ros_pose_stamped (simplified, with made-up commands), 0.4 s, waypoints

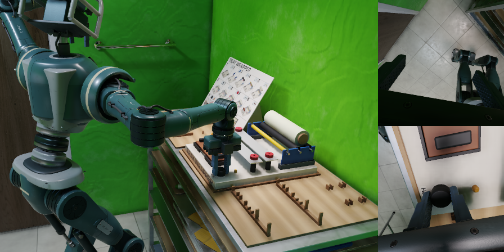R 230 -531 55, 0 0 -100, 89 -45 0, 30. L 356 412 328, 0 0 -100, 0 -100 0, 110. Base. Camera -660 -1153 640, 70 60 -37, 66 -75 3
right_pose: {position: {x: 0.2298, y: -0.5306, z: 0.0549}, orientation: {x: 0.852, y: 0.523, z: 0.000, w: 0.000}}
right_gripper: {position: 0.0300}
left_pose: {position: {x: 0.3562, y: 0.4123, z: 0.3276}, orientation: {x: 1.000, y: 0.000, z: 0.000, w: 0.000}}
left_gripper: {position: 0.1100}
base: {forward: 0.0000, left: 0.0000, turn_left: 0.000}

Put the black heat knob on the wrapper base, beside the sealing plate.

right_pose: {position: {x: 0.2299, y: -0.5305, z: 0.0427}, orientation: {x: 0.852, y: 0.523, z: 0.000, w: 0.000}}
right_gripper: {position: 0.0204}
left_pose: {position: {x: 0.3564, y: 0.4120, z: 0.3278}, orientation: {x: 1.000, y: 0.000, z: 0.000, w: 0.000}}
base: {forward: 0.0001, left: 0.0003, turn_left: 0.000}
